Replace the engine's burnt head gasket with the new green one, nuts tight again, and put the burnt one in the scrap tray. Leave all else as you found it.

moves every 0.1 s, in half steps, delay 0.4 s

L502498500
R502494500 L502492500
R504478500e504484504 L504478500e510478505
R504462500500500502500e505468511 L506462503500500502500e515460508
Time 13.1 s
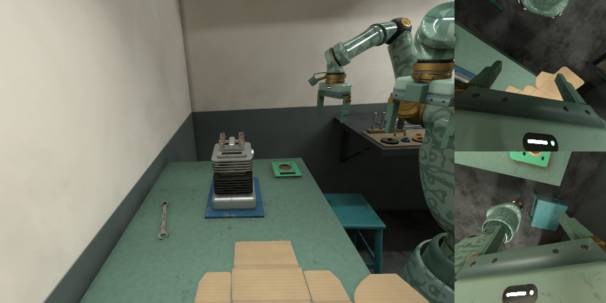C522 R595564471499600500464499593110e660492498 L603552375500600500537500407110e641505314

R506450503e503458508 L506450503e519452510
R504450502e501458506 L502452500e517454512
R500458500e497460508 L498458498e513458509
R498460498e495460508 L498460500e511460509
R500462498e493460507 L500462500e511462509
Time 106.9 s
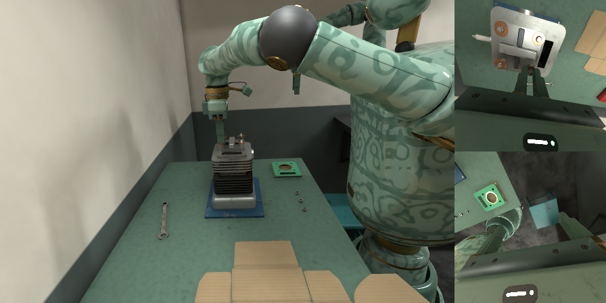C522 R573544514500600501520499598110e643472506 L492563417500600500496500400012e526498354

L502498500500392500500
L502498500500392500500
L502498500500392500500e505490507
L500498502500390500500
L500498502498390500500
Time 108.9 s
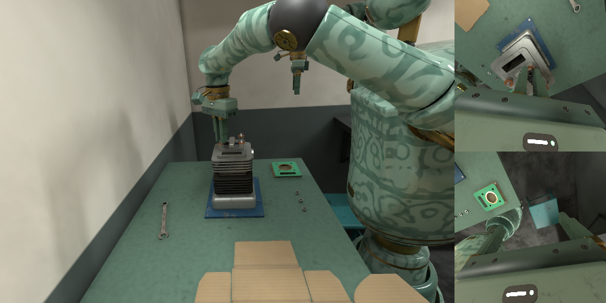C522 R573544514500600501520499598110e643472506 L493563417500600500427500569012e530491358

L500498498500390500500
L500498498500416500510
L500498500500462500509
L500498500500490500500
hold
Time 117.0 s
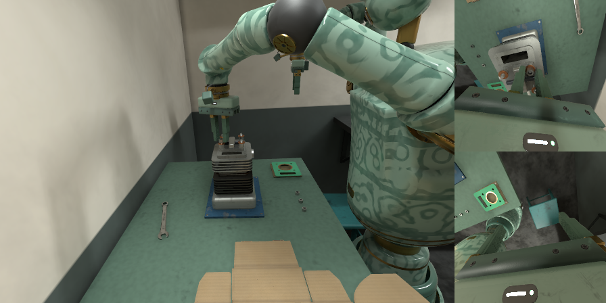C522 R573544514499600501520499598110e643473506 L493562417500600500417500556021e529492357

L500498500500616500500
L500500498502616500500e498500498
L502500498500616500500
L502498500500616500500
L500500500500618500500
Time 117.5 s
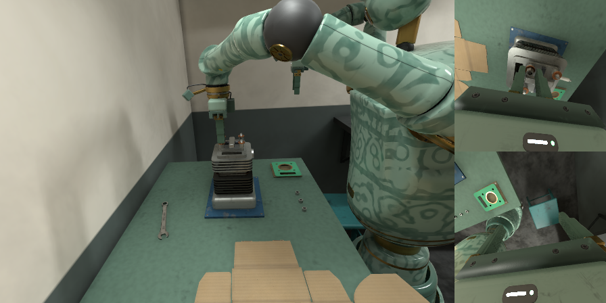C522 R573544514499600501520499598110e643473506 L493562418500600500515500599021e528495356

L500498500502618500500
L502498498502616500500
L502500498500616500500
L500500500500616500500
L500500500500616500500
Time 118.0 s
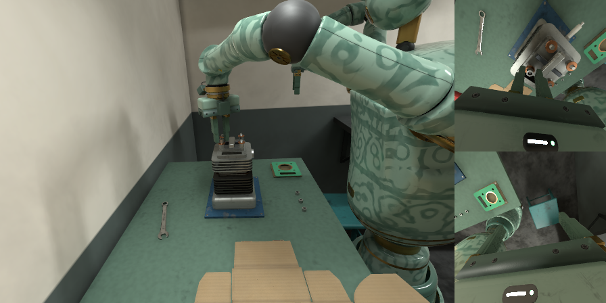C522 R573544514500600501520499598110e643472506 L492562418500600500598500519021e527496355

L500498500500616500500
L502498500500618500500
L502498500500610500500
L500500498500566500500
L500500498500522500479
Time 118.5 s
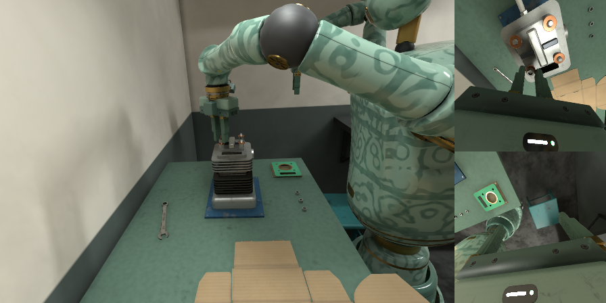C522 R573544514500600501520499598110e643472506 L493562417500600500560500420021e526498354

hold
hold
hold
hold
hold
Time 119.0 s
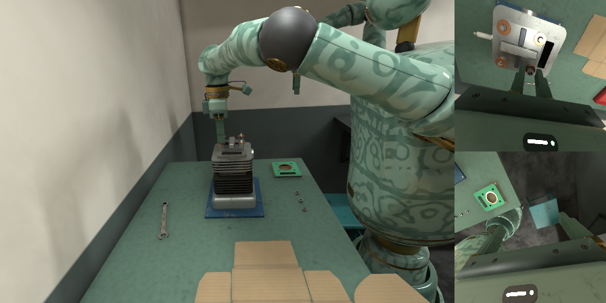C522 R573544514500600501520499598110e643472506 L493562417500600500501500400012e525498354

L500498500500450500500
L500498500500400500500e504494502
L500498500500386500500
L500498500500384500500
L500498500500384500500
L500498500500384500500
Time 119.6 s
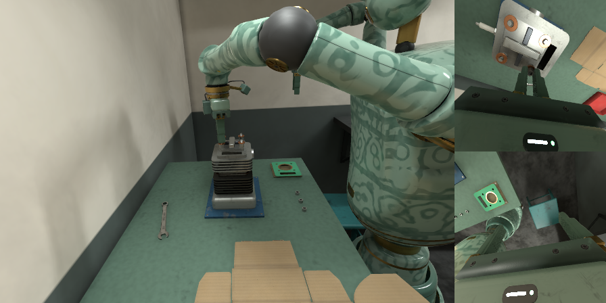C522 R573544514500600501520499598110e643472506 L493562417500600500527500404012e525498354

L500498500498384500500
L500498500498384500500
L500498500500382500500e506490505
L500498500500382500500
L500498500500384500500
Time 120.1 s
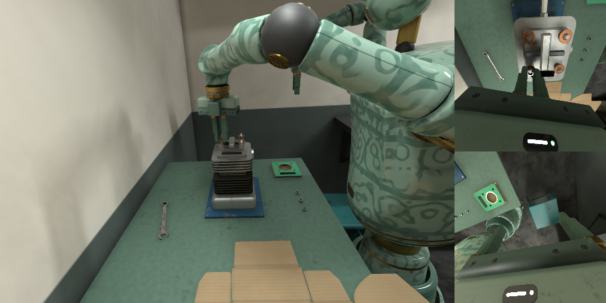C522 R573544514499600501520499598110e643472506 L493562417500600500600500493012e526497354

L500498500500384500500
L500498500500384500500
L500498500498384500500
L500498500498384500500
L500498500500382500500
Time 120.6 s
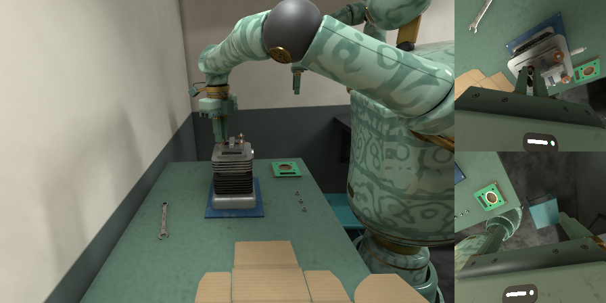C522 R573544514500600501520499598110e643472506 L493562417500600500550500587012e527495355

L500498500500382500500e509486509
L500498500498384500500
L500498500498384500500
L500498500500384500500
L500498500500384500500
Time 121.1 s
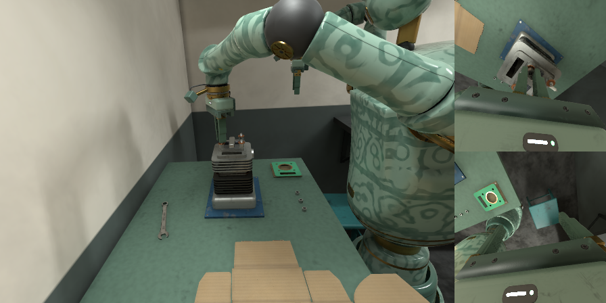C522 R573544514499600501520499598110e643472506 L493562417500600500444500583012e529493356

L500498500500384500500
L500498500500384500500
L500498500500392500510
L500498500500432500509
hold
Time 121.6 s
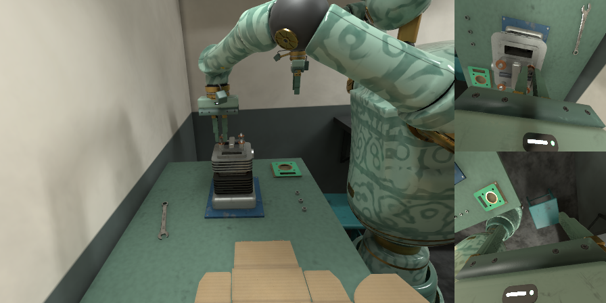C522 R573544514500600501520499598110e643472506 L493562417500600500401500486012e531490358

hold
L502500498500500498500
hold
hold
L500498500500548502500
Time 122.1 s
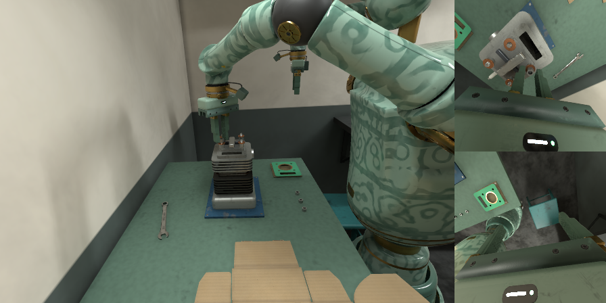C522 R573544514500600501520499598110e643472506 L492562418500600500421500438021e532489359

L500498500500596502500
L502500498500612500500
L500500498500612500500
L500498500500612500500
L502498500500614500500
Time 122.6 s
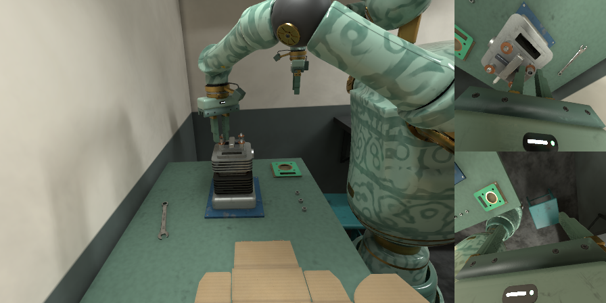C522 R573544514499600501520499598110e643472506 L493562418500600500405500470021e531490359

L502500500500614500500
L500500500502612500500
L500500500502612500500
L502498498500612500500
L500498498500612502500
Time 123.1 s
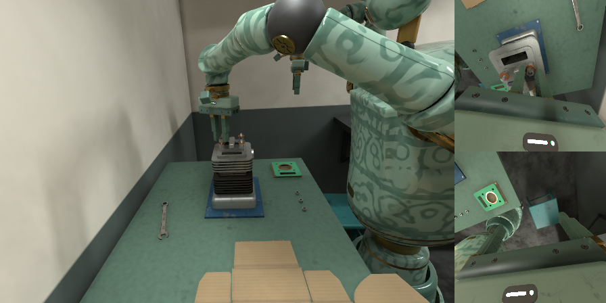C522 R573544514499600501520499598110e643472506 L493562418500600500429500570021e529493357

L500498500502612500500
L500500500500612500500e500502500
L502500500500612500500
L502498500500614500500
L500498498502614500500
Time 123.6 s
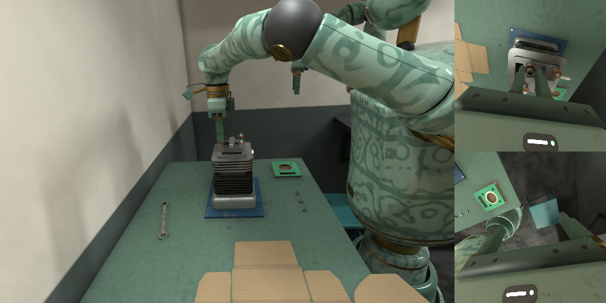C522 R573544514499600501520499598110e643472506 L493562417500600500517500598021e528494355

L500500498502612500500
L500500500500612500500
L502500502500612500500
L502498500500604500500
L500498498500564500500
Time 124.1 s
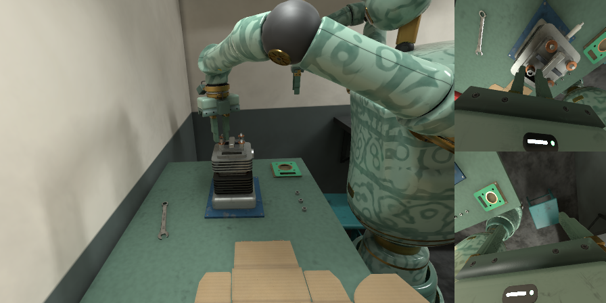C522 R573544514499600501520499598110e643472506 L493562417500600500595500531021e527496355

L500500498500522500479
hold
hold
hold
hold
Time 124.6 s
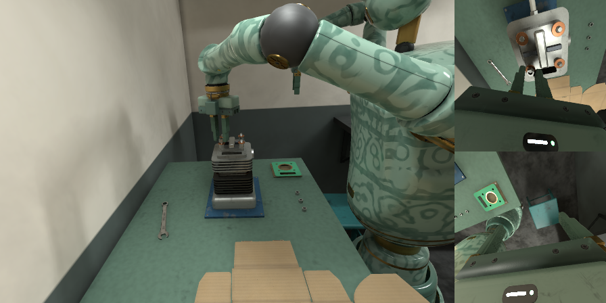C522 R573544514499600501520499598110e643472506 L493562417500600500587500451021e526497354

hold
L500498500500454500500
L500498500500406500500
L500498500500392500500e506490503
L500498500500392500500
L500498500500390500500
L500498500500390500500
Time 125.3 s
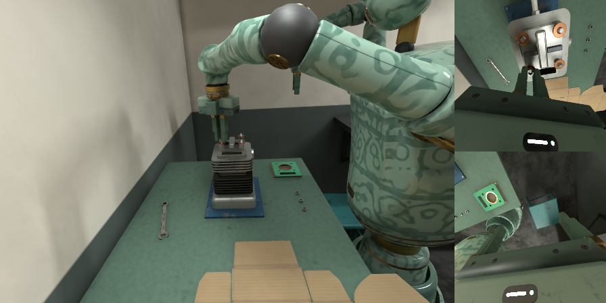C522 R573544514500600501520499598110e643472506 L493562417500600500593500464012e526497354

L500498500500390500500
L500498500500390500500
L500498500498390500500
L500498500498390500500
L500498500500390500500
